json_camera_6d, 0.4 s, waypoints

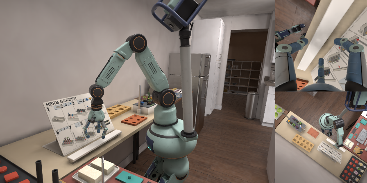R -234 246 1006, -4 98 19, -87 -13 49, 79, tips 0 -48 147, 41 24 146, -41 24 147. Base. Camera 517, 3 -98 -19
{"arm": {"position": [-0.234, 0.246, 1.006], "rotation": [-0.500, 0.145, -0.854, -0.865, -0.125, 0.486], "gripper": 0.079, "thumb": [0.000, -0.048, 0.147], "index": [0.041, 0.024, 0.146], "middle": [-0.041, 0.024, 0.147]}, "base": [0.000, 0.000, 0.000]}

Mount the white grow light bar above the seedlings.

{"arm": {"position": [-0.234, 0.289, 1.020], "rotation": [-0.501, 0.145, -0.853, -0.865, -0.125, 0.486], "gripper": 0.080, "thumb": [0.000, -0.048, 0.146], "index": [0.041, 0.024, 0.146], "middle": [-0.042, 0.024, 0.146]}, "base": [0.000, 0.000, 0.000]}
